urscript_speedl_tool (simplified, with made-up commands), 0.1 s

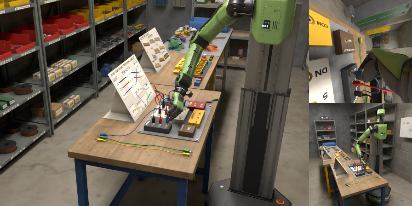R 84 805 1665, -61 77 -17, 25 -2 -97, 2, tips 15 34 125, 16 57 126, 6 45 63, -10 44 55. Base. Camera 1676, 0 40 92, 100 -1 0

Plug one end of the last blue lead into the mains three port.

speedl(in_tool([0.012, -0.002, 0.016, 0.06, -0.03, -0.05]), a=5)
rq_move(255)
set_thumb([0.010, 0.060, -0.030])
set_index([0.010, -0.060, -0.030])
set_middle([0.000, 0.000, 0.000])
set_ring([0.000, 0.000, 0.000])
set_base([0.000, 0.000, 0.00])
